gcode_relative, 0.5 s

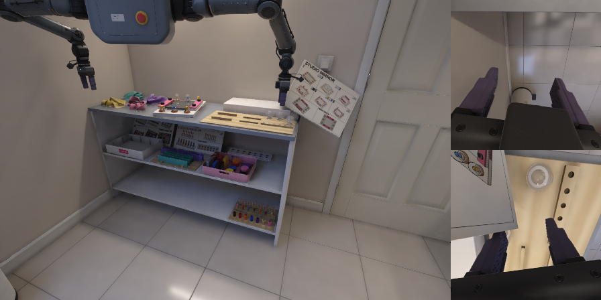R 124 -724 948, 0 0 -100, -99 11 0, 55. L 302 449 992, 0 0 -100, -53 -85 0, 76. Base. Camera -1108 -375 1239, 90 -2 -44, -2 -100 1

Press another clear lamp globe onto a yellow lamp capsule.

T1 G91 G1 X-34.2 Y-47.7 Z-26.8 A0.1 B0.2 C1.8 S54.5
